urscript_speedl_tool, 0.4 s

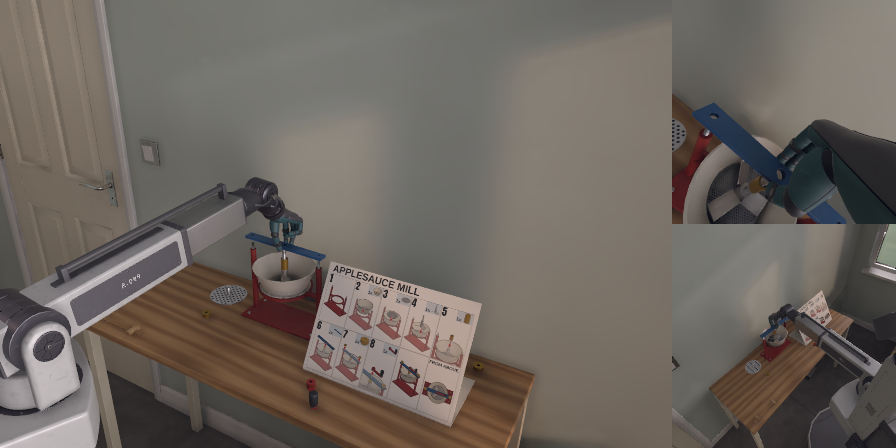R -146 733 1478, 2 100 -1, 49 0 87, 25, tips 17 26 123, 21 67 123, 4 66 126, -9 32 79, -18 32 71. Base. Camera 995, 0 41 91, 100 -1 0

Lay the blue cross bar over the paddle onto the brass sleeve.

speedl(in_tool([0.000, -0.003, 0.024, -0.02, -0.04, -0.03]), a=5)
rq_move(226)
set_thumb([0.000, 0.000, 0.000])
set_index([0.000, 0.000, 0.000])
set_middle([0.000, 0.000, 0.000])
set_ring([0.000, 0.000, 0.000])
set_little([0.000, 0.000, 0.000])
set_base([0.000, 0.000, 0.000])
